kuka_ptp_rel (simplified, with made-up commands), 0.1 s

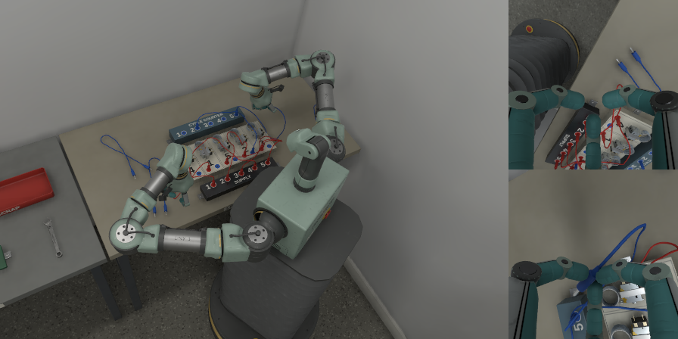R joints 113 57 -119 115 -144 136 77, 401 -425 155, -15 -50 -85, -31 84 -44, 9, tips 0 -14 132, 9 7 130, -9 8 130. L joints 92 42 -76 127 -125 126 77, 383 167 186, 0 0 -100, 81 58 0, 24, tips 0 20 133, 17 -10 132, -17 -10 133. Torso joints 373. Base. Camera -176 767 1540, 26 -52 -81, -81 -58 11

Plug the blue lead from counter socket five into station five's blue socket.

R: PTP_REL {A1 -0.68, A2 -5.17, A3 -1.24, A4 -0.21, A5 2.39, A6 0.37, A7 -4.35}
R: GRIP(0.0)
L: GRIP(24.0)
